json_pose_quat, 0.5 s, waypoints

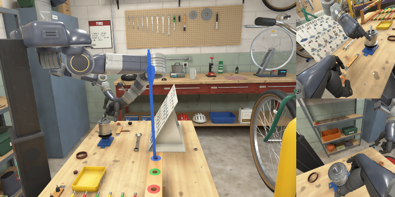R 285 -14 994, -61 -17 -77, -14 98 -11, 67, tips 15 -9 124, 15 102 125, 6 44 74, -10 40 66, -21 40 59. L 394 185 965, -28 -10 -95, -34 94 0, 23, tips 16 -21 107, 16 -73 108, 7 -43 74, -10 -40 66, -22 -39 60. Base. Camera -221 -1005 1393, 60 76 -26, 78 -63 -3
{"right": {"position": [0.285, -0.014, 0.994], "rotation": [0.329, 0.046, -0.940, 0.076], "gripper": 0.067, "thumb": [0.015, -0.009, 0.124], "index": [0.015, 0.102, 0.125], "middle": [0.006, 0.044, 0.074], "ring": [-0.010, 0.040, 0.066], "little": [-0.021, 0.040, 0.059]}, "left": {"position": [0.394, 0.185, 0.965], "rotation": [0.149, 0.172, -0.973, 0.026], "gripper": 0.023, "thumb": [0.016, -0.021, 0.107], "index": [0.016, -0.073, 0.108], "middle": [0.007, -0.043, 0.074], "ring": [-0.010, -0.040, 0.066], "little": [-0.022, -0.039, 0.060]}, "base": [0.000, 0.000, 0.000]}

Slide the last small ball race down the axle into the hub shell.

{"right": {"position": [0.282, -0.023, 0.979], "rotation": [0.444, -0.051, -0.895, 0.010], "gripper": 0.068, "thumb": [0.015, -0.010, 0.124], "index": [0.015, 0.104, 0.124], "little": [-0.022, 0.040, 0.058]}, "left": {"position": [0.442, 0.190, 0.896], "rotation": [0.152, 0.269, -0.950, 0.041], "middle": [0.007, -0.043, 0.075], "little": [-0.021, -0.039, 0.060]}}
